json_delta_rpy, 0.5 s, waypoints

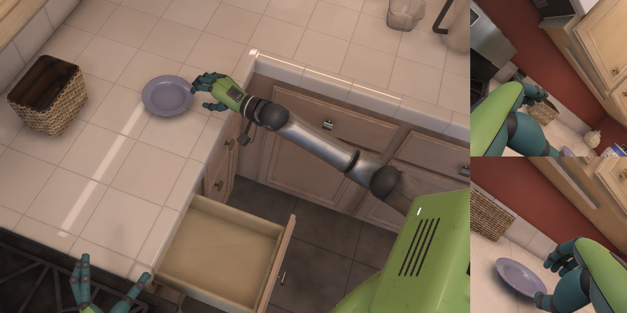R 758 -40 1001, 65 35 -67, 60 30 74, 39, tips 15 21 124, 21 74 125, 4 76 125, -12 74 122, -28 77 109. L 391 349 1129, 72 -70 4, -67 -70 -25, 96, tips 15 12 123, 21 -106 124, 4 -106 125, -13 -107 122, -28 -104 102. Camera 86 318 1974, 41 -30 -86, -52 -85 5

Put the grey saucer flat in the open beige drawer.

{"right": {"position": {"x": 4.0, "y": 2.9, "z": -6.1}, "rotation": {"roll": -1.2, "pitch": -0.1, "yaw": -0.1}, "grip": 0.38, "thumb": {"thumb_x": -0.4, "thumb_y": 1.9, "thumb_z": 0.1}, "index": {"index_x": 0.2, "index_y": -2.4, "index_z": -0.5}, "middle": {"middle_x": 0.0, "middle_y": -1.4, "middle_z": 0.4}, "ring": {"ring_x": 0.0, "ring_y": -0.4, "ring_z": 0.0}, "little": {"little_x": 0.0, "little_y": -0.3, "little_z": 0.0}}, "left": {"position": {"x": -0.1, "y": 0.0, "z": 0.1}}}
